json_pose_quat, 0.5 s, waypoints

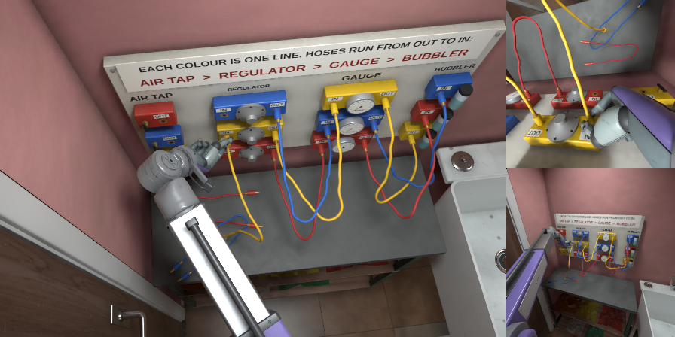R 804 76 341, 58 -80 -13, 1 17 -98, 0, tips 20 43 120, 17 64 123, 7 33 70, -8 29 64, -17 31 56. Base. Camera 327 128 1277, 38 -9 -92, -24 -97 0
{"arm": {"position": [0.804, 0.076, 0.341], "rotation": [0.237, -0.192, 0.728, -0.614], "gripper": 0.000, "thumb": [0.020, 0.043, 0.120], "index": [0.017, 0.064, 0.123], "middle": [0.007, 0.033, 0.070], "ring": [-0.008, 0.029, 0.064], "little": [-0.017, 0.031, 0.056]}, "base": [0.000, 0.000, 0.000]}

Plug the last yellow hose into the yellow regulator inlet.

{"arm": {"position": [0.800, 0.077, 0.339], "rotation": [0.242, -0.192, 0.727, -0.613], "gripper": 0.001, "thumb": [0.022, 0.073, 0.101], "index": [0.024, 0.021, 0.102], "ring": [-0.008, 0.029, 0.063], "little": [-0.017, 0.031, 0.057]}}
